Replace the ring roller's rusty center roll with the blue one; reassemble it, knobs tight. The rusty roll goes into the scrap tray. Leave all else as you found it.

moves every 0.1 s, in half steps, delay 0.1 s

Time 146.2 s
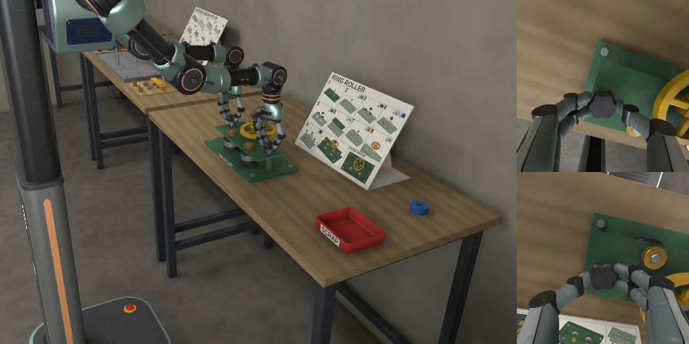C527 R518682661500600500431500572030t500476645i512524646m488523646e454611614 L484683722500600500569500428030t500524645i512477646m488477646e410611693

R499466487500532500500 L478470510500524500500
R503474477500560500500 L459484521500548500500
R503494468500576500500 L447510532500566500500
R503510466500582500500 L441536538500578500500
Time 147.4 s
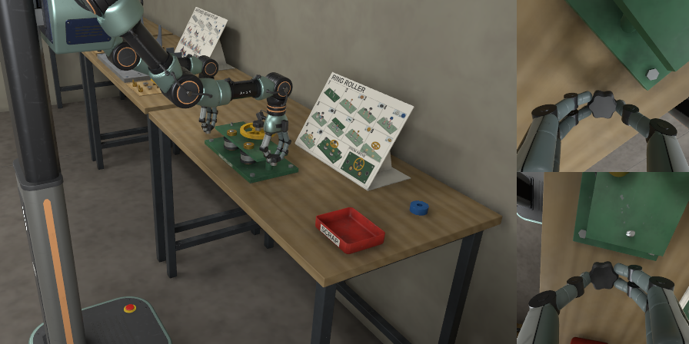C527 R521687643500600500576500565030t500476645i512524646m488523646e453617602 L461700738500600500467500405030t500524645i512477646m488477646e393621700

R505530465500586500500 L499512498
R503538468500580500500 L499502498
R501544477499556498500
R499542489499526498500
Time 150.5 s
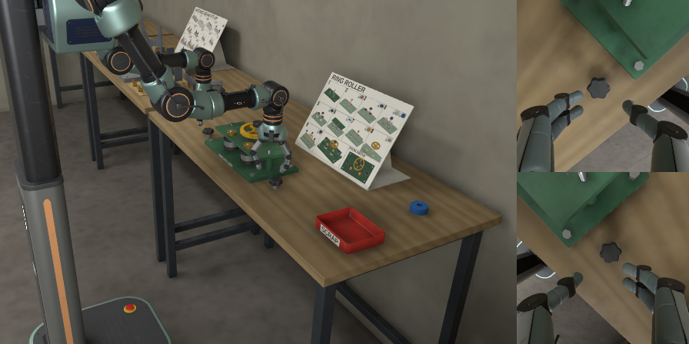C527 R516688628500600500598500483056t500463645i512535647m488536646e445625590 L456690736501600500465500407055t500537645i512465647m488464647e385625696

R425474425500562500500 L405458462500516500500
R426476427499560503500 L407462463498518501500
R426476427499560503500 L408464465499518503500
R427476429498560501500 L408464465499516503500
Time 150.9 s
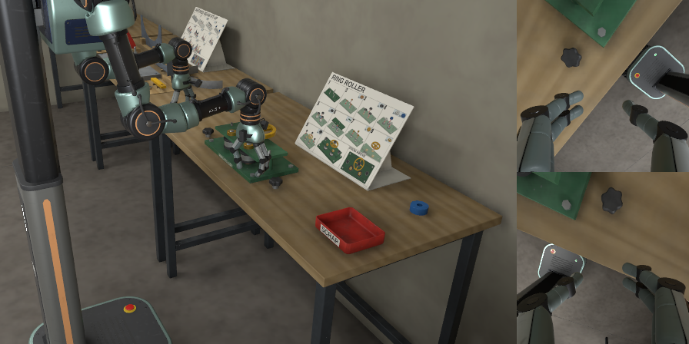C527 R499682612501600500580500440056t500463645i512535647m488536646e430631573 L436680727501600500453501412055t500537645i512465647m488464647e366631689

R426476427500562500500 L404460460498518501500
R426476427501562502500 L405460462500518500500
R423474426501562502500 L407462463500516500500
R426474427500560500500 L416466465499516503500
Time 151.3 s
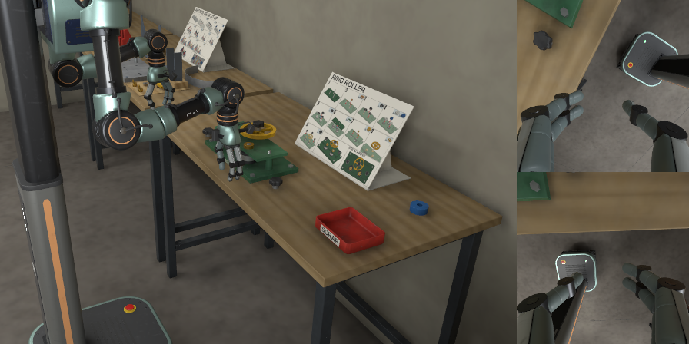C527 R483677596501600500544500410056t500463645i512535647m488536646e418628551 L416672719501600501441501419055t500537645i512465647m488464647e345631685

R431476431500558500500 L431472472499514503500
R437478437501556502500 L452480481498508501500
R448480449501546502500 L473488490498504501500
R461486465499532503500
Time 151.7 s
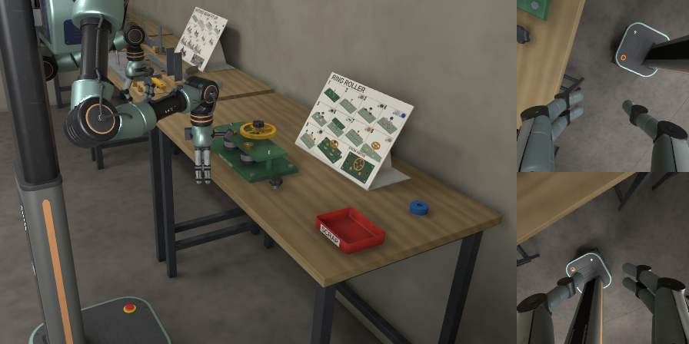C527 R468671581501600500502500400056t500463645i512535647m488536646e415611521 L401665713501600501434501425055t500537645i512465647m488464647e328627687

R477492481499518503500
R492496493500508500500
R498498501500502500500 L498500501
hold
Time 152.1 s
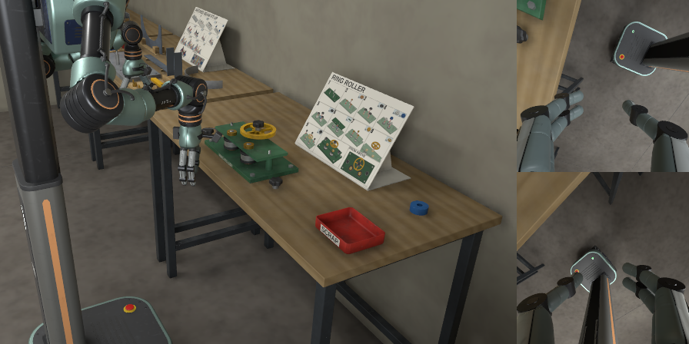C527 R462670575500600500486500401056t500463645i512535647m488536646e420597509 L400665713500600500433500426055t500537645i512465647m488464647e327626688

hold
hold
hold
R500500500 L501502502
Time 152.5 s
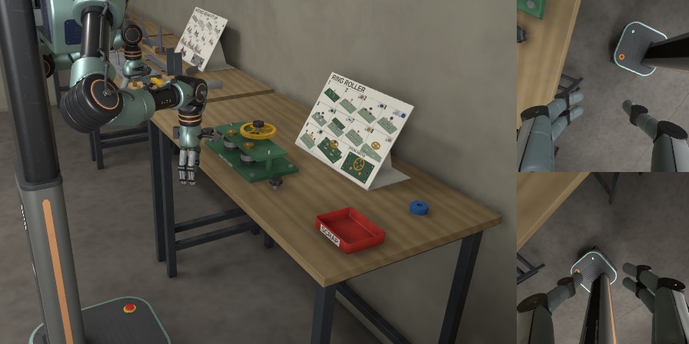C527 R462669576500600500485500401056t500463645i512535647m488536646e420598510 L399665713500600500433500426055t500537645i512465647m488464647e326626688

R501500502
R501500502
hold
hold
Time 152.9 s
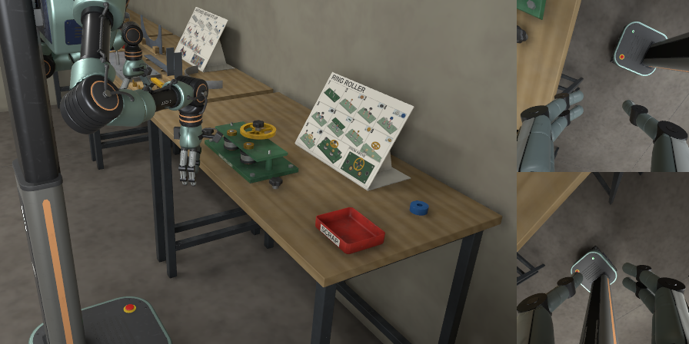C527 R463670576500600500485500401056t500463645i512535647m488536646e420598510 L400665713500600500433500426055t500537645i512465647m488464647e327626688

hold
B501499504
B503496512
B505493521
R502500499 B506491529
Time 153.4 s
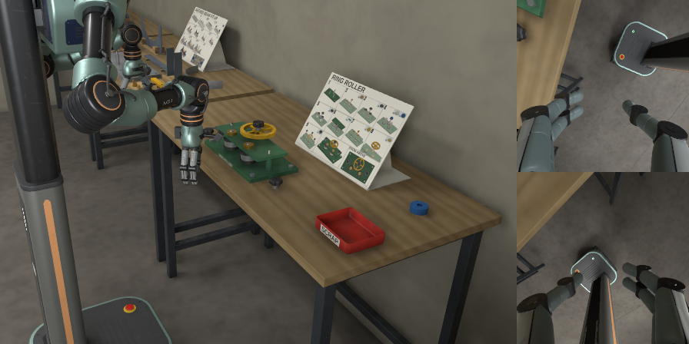C527 R464670577500600500487500401056t500463645i512535647m488536646e423598511 L398665713500600500435500424055t500537645i512465647m488464647e326626687

B508488537
B510486543
B513484552
B514482558
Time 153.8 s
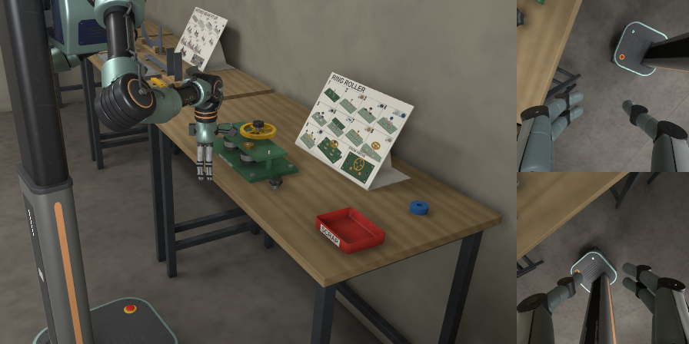C527 R475670586500600500500500400056t500463645i512535647m488536646e446598516 L393665713500600500445500417055t500537645i512465647m488464647e325626676

B515480563
B517479567
B519478574
B519477576
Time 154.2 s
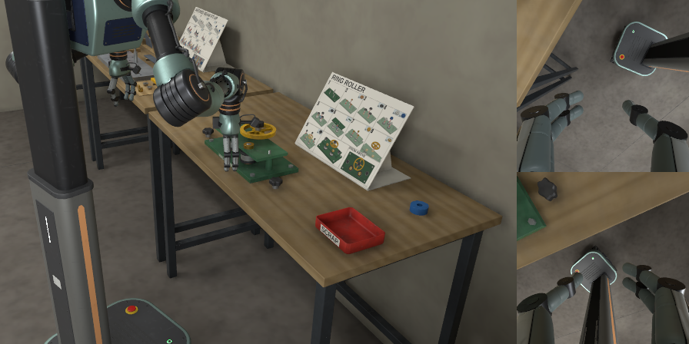C527 R491670604500600500520500402056t500463645i512535647m488536646e477598531 L384665711500600500463500407055t500537645i512465647m488464647e325626661

B519477577
B520476581
B520476581
B519476580
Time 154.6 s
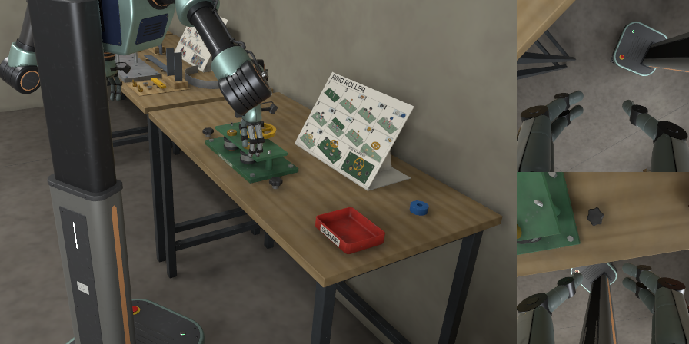C527 R502670626500600500540500409056t500463645i512535647m488536646e501598548 L376665708500600500483500401055t500537645i512465647m488464647e327626648

B519476578
B519476576
B518477575
B518478573
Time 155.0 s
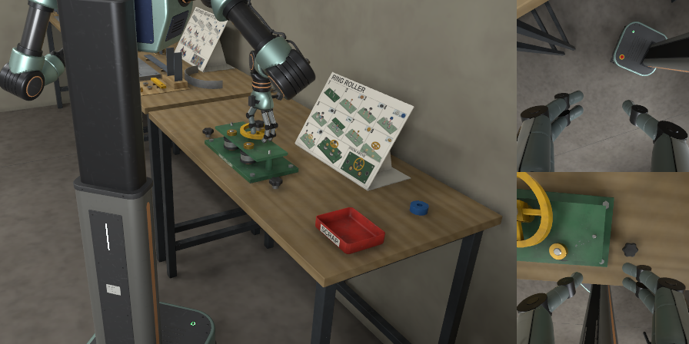C527 R510670653500600500561500421056t500463645i512535647m488536646e527598577 L367665703500600500507500400055t500537645i512465647m488464647e335626633

B517480567
B515482560
B513483556
B511484550
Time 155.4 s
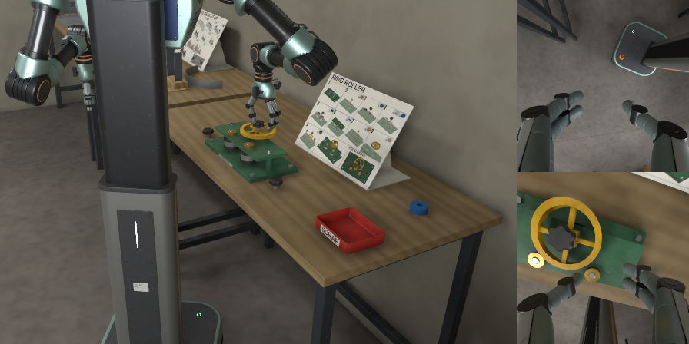C527 R511670677500600500576500435056t500463645i512535647m488536646e544598606 L361665696500600500528500404055t500537645i512465647m488464647e343626621

B509487541
B508490534
B506492527
B504494518
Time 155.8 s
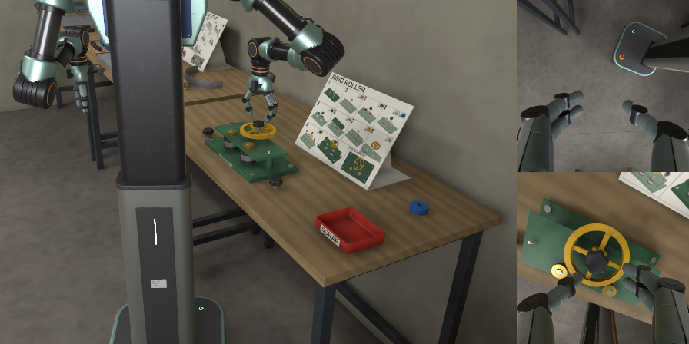C527 R509670693500600500584500446056t500463645i512535647m488536646e551598627 L358665691500600500541500409055t500537645i512465647m488464647e350626614

B502497509
hold
hold
hold
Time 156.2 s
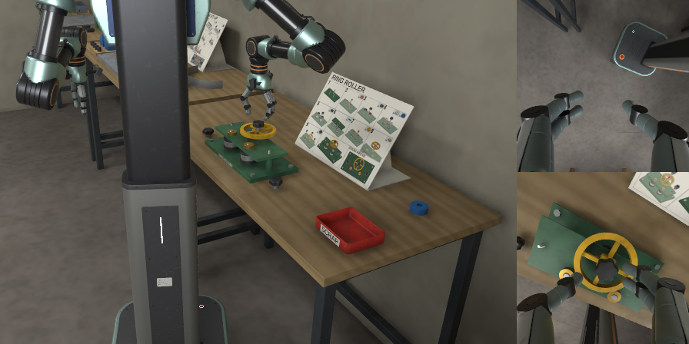C527 R508670697500600500586500449056t500463645i512535647m488536646e552598632 L357665690500600500544500410055t500537645i512465647m488464647e352626613

hold
hold
hold
R505498497
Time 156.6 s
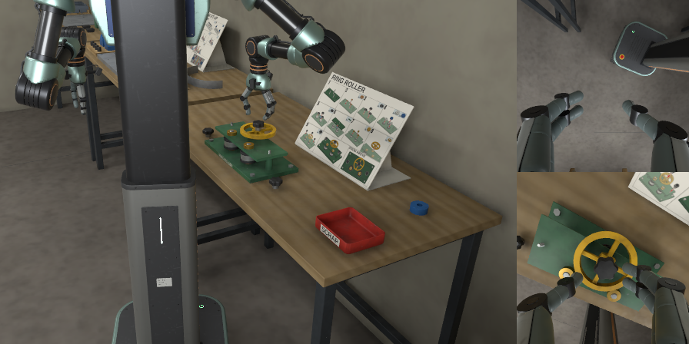C527 R508670696500600500586500449056t500463645i512535647m488536646e552598632 L357665690500600500544500410055t500537645i512465647m488464647e352626613

R508498493500502500500
hold
hold
hold
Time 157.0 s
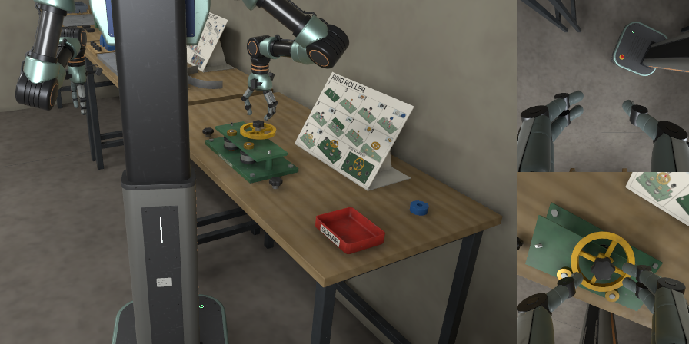C527 R509670696500600500586500448056t500463645i512535647m488536646e555595633 L357665690500600500544500410055t500537645i512465647m488464647e352626613

hold
hold
R501516497
R500532496500502500500
R498534497
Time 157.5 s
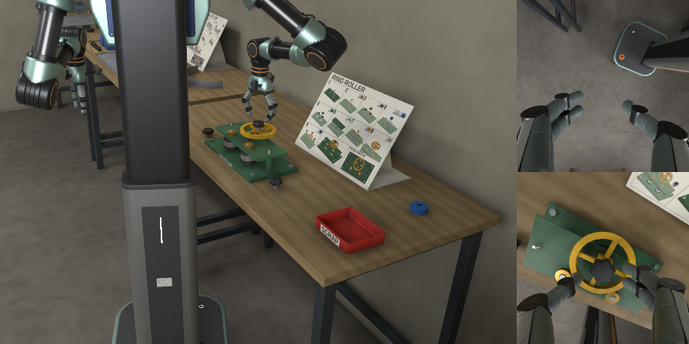C527 R509672696500600500586500448056t500463645i512535647m488536646e553597632 L357665690500600500544500410055t500537645i512465647m488464647e352626613

R496528498
R497516499
hold
hold
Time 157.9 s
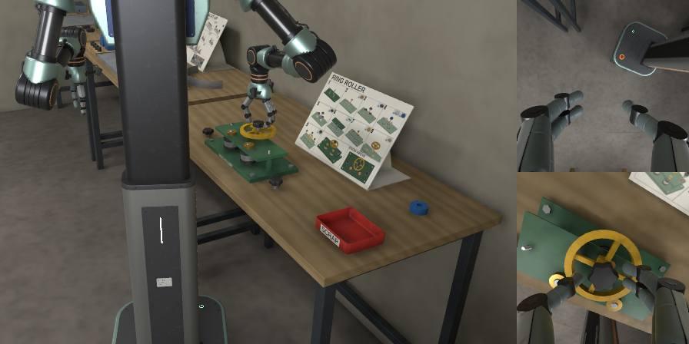C527 R508677695500600500585500448056t500463645i512535647m488536646e546604627 L357665690500600500544500410055t500537645i512465647m488464647e352626613

hold
hold
hold
Rt500505500i500495500m500495500
hold
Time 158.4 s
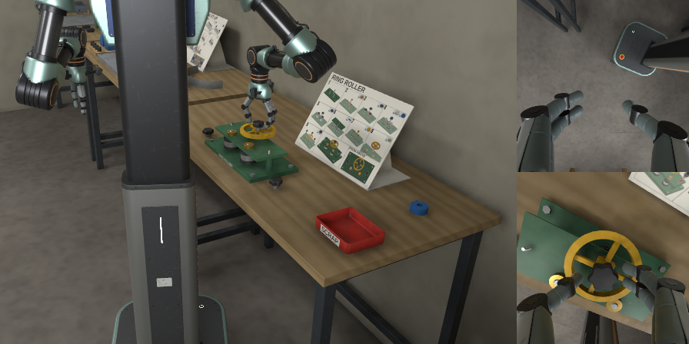C527 R508678695500600500585500448055t500463645i512535647m488536646e546604627 L357665690500600500544500410055t500537645i512465647m488464647e352626613

Ri500495500m500495500
Rt500504500i500495500m500495500
Rt500504500i500495500m500495500
Rt500504500i500495500m500495500
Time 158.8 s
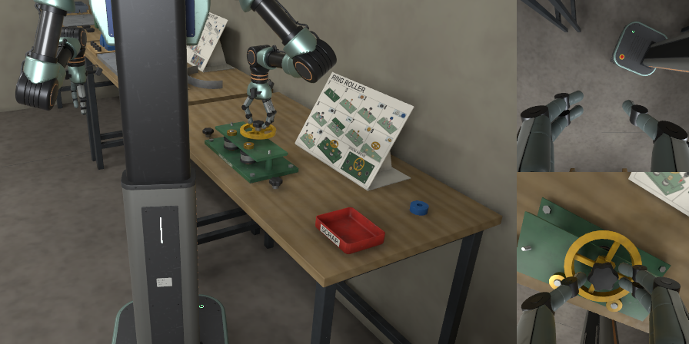C527 R508678695500600500585500448044t500469645i512529647m488530646e546604627 L357665690500600500544500410055t500537645i512465647m488464647e352626613

Rt500504500i500495500m500495500
Rt500504500i500495500m500495500
Rt500504500i500498500m500495500
Rt500504501i500501500m500501500
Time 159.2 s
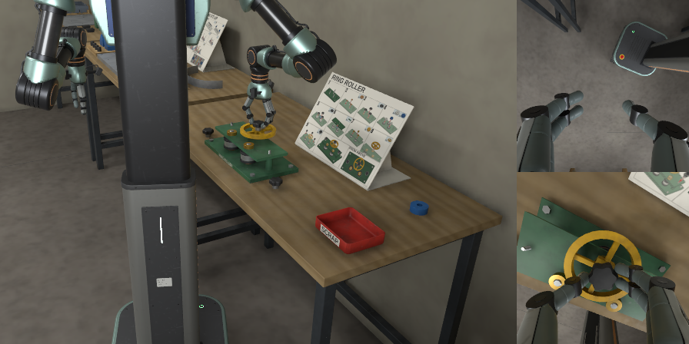C527 R508677695500600500585500448034t500474646i512525647m488525647e546604627 L357665690500600500544500410055t500537645i512465647m488464647e352626613

Rt500504499i500495499m500496499
Rt500513496i500487497m500489497
Rt500521491i500480493m500481494
Rt500523491i500480493m500480494
R499498498501492502500t500524490i500479493m500480493
R499498498500476500500
R499498498500458500500
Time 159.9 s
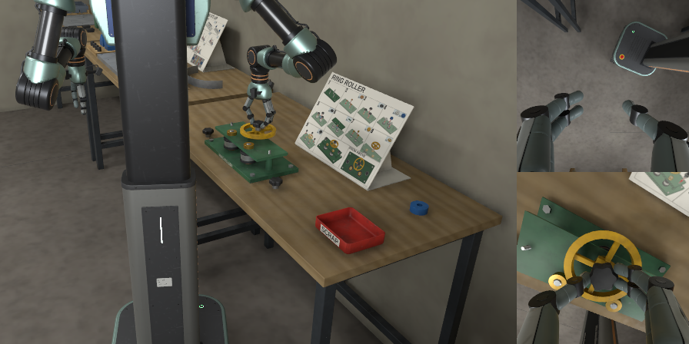C527 R509678695500600500588500452030t500476645i512523646m488523646e546604627 L357665690500600500544500410055t500537645i512465647m488464647e352626613

R499498498500440500500
R499498498500420500500
R499498498500402500500
R499498498500388500500
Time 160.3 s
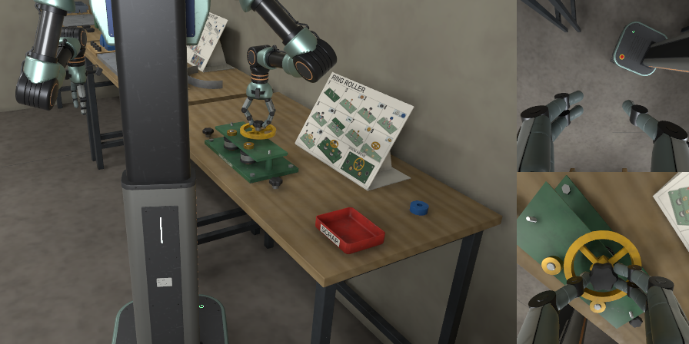C527 R509678695500600500600500491030t500476645i512523647m488523646e546604627 L357665690500600500544500410055t500537645i512465647m488464647e352626613

R501498497501386502500
R501498497501384502500
R501498497500386500500
R501498497500388500500
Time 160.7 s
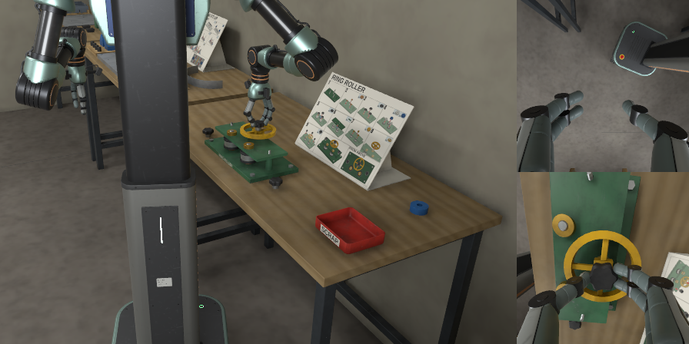C527 R509678695499600500564500577030t500476645i512523647m488523646e547603627 L357665690500600500544500410055t500537645i512465647m488464647e352626613

R501498497500386500500
R501498497502386499500
R501498497502386499500
R501498497500386500500
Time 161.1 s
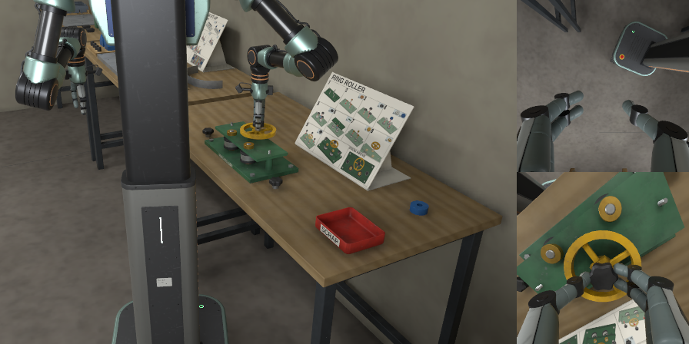C527 R508677695500600501494499600030t500476645i512523647m488523646e547603627 L357665690500600500544500410055t500537645i512465647m488464647e352626613

R502498499500386500500
R502498499500384500500
R502498499500388500500
R502498499502388499500
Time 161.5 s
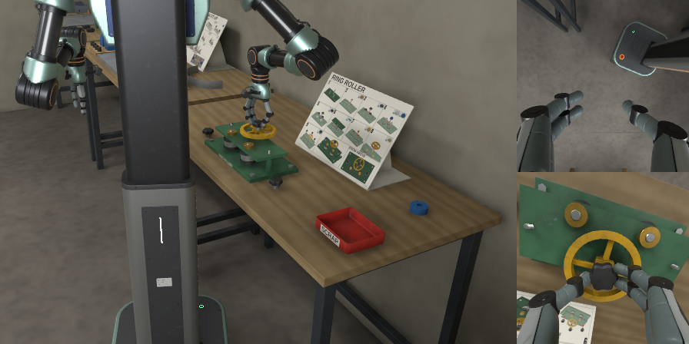C527 R508677695499600500414499550030t500476645i512523647m488523646e547602628 L357665690500600500544500410055t500537645i512465647m488464647e352626613

R502498499502388499500
R502498499500386500500
R502498499500386500500
R500498500502384499500
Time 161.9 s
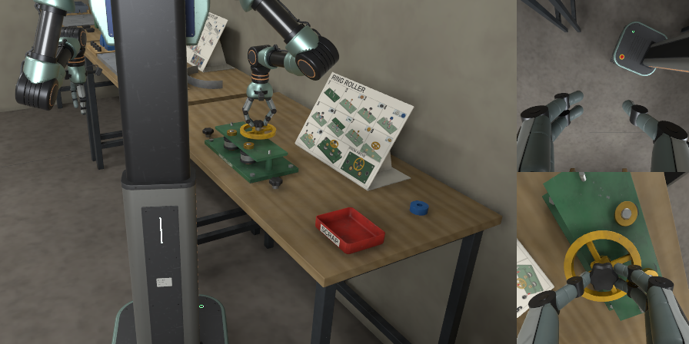C527 R509677695499600500402499479030t500476645i512523647m488523646e547602628 L357665690500600500544500410055t500537645i512465647m488464647e352626613

R500498500502386499500
R500498500502388499500
R500498500502386499500
R500498500500386500500
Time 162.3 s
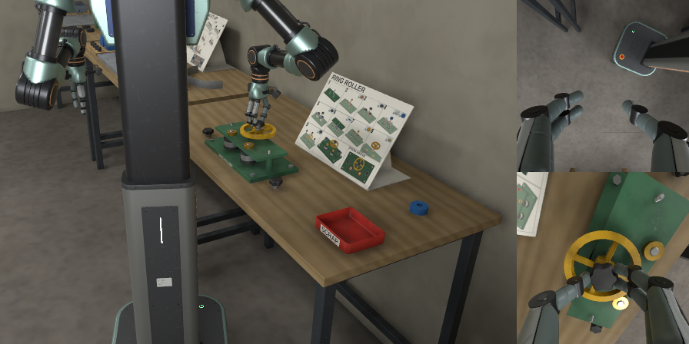C527 R509677695499600500454500411030t500476645i512523647m488523646e547603628 L357665690500600500544500410055t500537645i512465647m488464647e352626613

R500498500500386500500
R500498500502410499500
R500498500502458499500
R500498500500490500500
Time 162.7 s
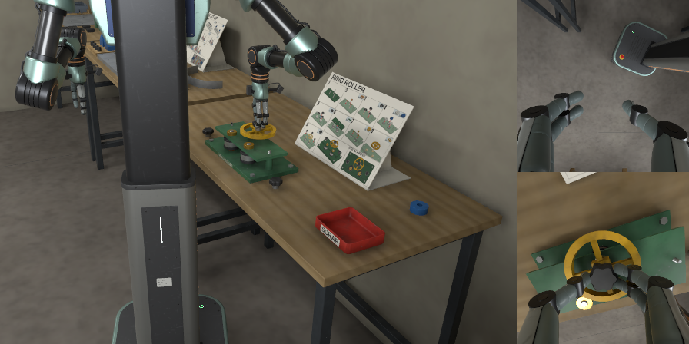C527 R509677695500600500531500405030t500476645i512523647m488523646e547603627 L357665690500600500544500410055t500537645i512465647m488464647e352626613

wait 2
Rt500512496i500489497m500490497
Rt500499500i500499500m500499500
Rt500499500i500501500m500501500
Rt500498500i500503500m500503500
Rt500497500i500504500m500503500
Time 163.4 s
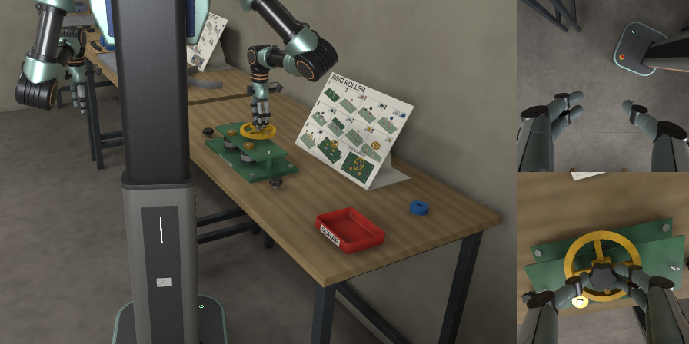C527 R509677695500600500535500406035t500473645i512525647m488525647e547603628 L357665690500600500544500410055t500537645i512465647m488464647e352626613

Rt500495500i500506500m500506500
hold
hold
Rm500501500
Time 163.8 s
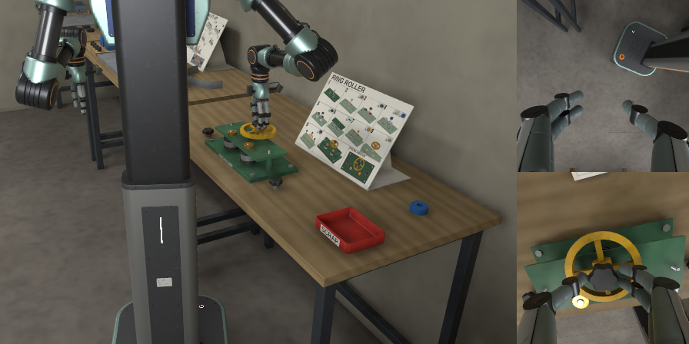C527 R509677696500600500535500406044t500469645i512531647m488530647e547603628 L357665690500600500544500410055t500537645i512465647m488464647e352626613

hold
R499500498500524500500
R499500498500568500500
R499498498500598500500
R499498498500604500500
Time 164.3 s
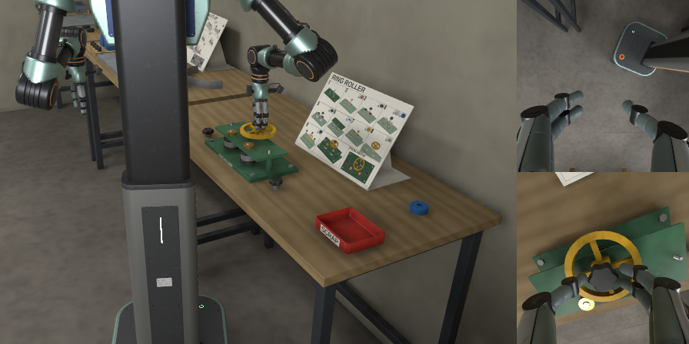C527 R509677695500600500511500401045t500468645i512531647m488531647e546603628 L357665690500600500544500410055t500537645i512465647m488464647e352626613

R499498498500606500500
R499498498500604500500
R500498500500604500500
R500500500500608500500
